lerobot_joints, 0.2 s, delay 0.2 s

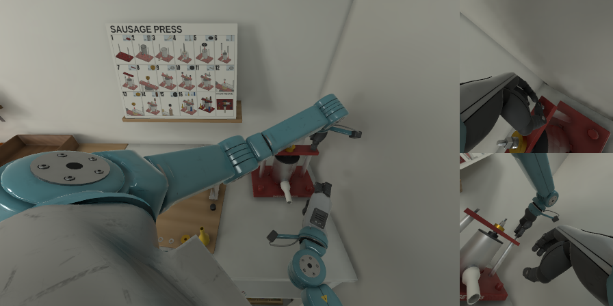R joints 24 -3 -63 81 -76 -44 98, 497 129 157, 77 34 -54, 55 6 83, 40, tips 15 19 124, 21 74 125, 4 74 125. L joints 61 11 -31 59 6 -82 46, 663 237 190, -1 1 -100, -89 -46 0, 3, tips 17 -33 107, 19 -58 108, 6 -43 67. Torso joints 424. Base. Head 47 42. Camera 91 61 627, 50 54 -67, 74 -68 0
{"right_j1.pos": 23.5, "right_j2.pos": -2.7, "right_j3.pos": -62.6, "right_j4.pos": 80.7, "right_j5.pos": -76.0, "right_j6.pos": -44.1, "right_j7.pos": 98.4, "right_grip.pos": 42, "right_thumb_x.pos": 15.4, "right_thumb_y.pos": 19.3, "right_thumb_z.pos": 124.0, "right_index_x.pos": 21.2, "right_index_y.pos": 74.4, "right_index_z.pos": 125.0, "right_middle_x.pos": 4.0, "right_middle_y.pos": 73.9, "right_middle_z.pos": 124.9, "left_j1.pos": 60.7, "left_j2.pos": 10.7, "left_j3.pos": -31.2, "left_j4.pos": 58.6, "left_j5.pos": 5.8, "left_j6.pos": -82.4, "left_j7.pos": 45.6, "left_grip.pos": 3, "left_thumb_x.pos": 17.2, "left_thumb_y.pos": -32.9, "left_thumb_z.pos": 106.9, "left_index_x.pos": 18.8, "left_index_y.pos": -58.2, "left_index_z.pos": 107.7, "left_middle_x.pos": 6.0, "left_middle_y.pos": -43.5, "left_middle_z.pos": 67.3, "t1.pos": 423.9, "forward.pos": 0.0, "left.pos": 0.0, "turn_left.pos": 0.0, "pan.pos": 47.4, "tilt.pos": 42.4}

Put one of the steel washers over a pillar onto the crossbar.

{"right_j1.pos": 23.5, "right_j2.pos": -2.7, "right_j3.pos": -62.6, "right_j4.pos": 80.7, "right_j5.pos": -76.0, "right_j6.pos": -44.1, "right_j7.pos": 98.5, "right_grip.pos": 42, "right_thumb_x.pos": 15.5, "right_thumb_y.pos": 19.0, "right_thumb_z.pos": 124.0, "right_index_x.pos": 21.1, "right_index_y.pos": 74.5, "right_index_z.pos": 125.0, "right_middle_x.pos": 4.0, "right_middle_y.pos": 74.1, "right_middle_z.pos": 125.0, "left_j1.pos": 60.2, "left_j2.pos": 10.6, "left_j3.pos": -31.3, "left_j4.pos": 58.2, "left_j5.pos": 5.6, "left_j6.pos": -81.5, "left_j7.pos": 45.8, "left_grip.pos": 0, "left_thumb_x.pos": 17.2, "left_thumb_y.pos": -35.0, "left_thumb_z.pos": 105.8, "left_index_x.pos": 19.3, "left_index_y.pos": -54.8, "left_index_z.pos": 106.5, "left_middle_x.pos": 6.0, "left_middle_y.pos": -43.5, "left_middle_z.pos": 66.7, "t1.pos": 423.9, "forward.pos": 0.1, "left.pos": 0.0, "turn_left.pos": 0.0, "pan.pos": 47.3, "tilt.pos": 42.4}
